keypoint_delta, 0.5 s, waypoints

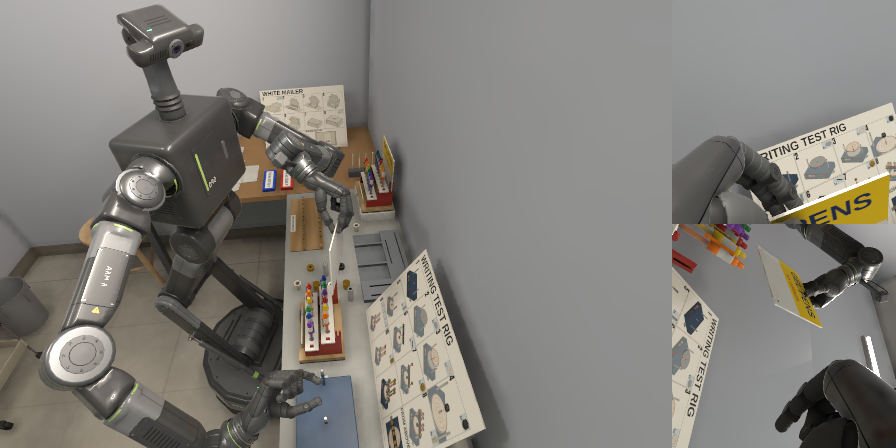R -71 694 285, 99 -16 -4, -3 -42 91, 9, tips 15 30 124, 16 64 125, 6 44 74, -10 41 66, -21 39 60. L -22 560 606, 9 83 -55, -98 17 10, 0, tips 15 -39 124, 24 -53 125, 6 -52 125, -10 -42 56, -22 -42 51. Base. Camera 928, -3 67 74, 100 4 0

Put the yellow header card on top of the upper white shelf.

R500500500500502496500498504t500500500i499500500m500500500r500500500l500500500 L477590440524516529524516537t501490497i499504498m499504498r500501501l500500500 B500500500
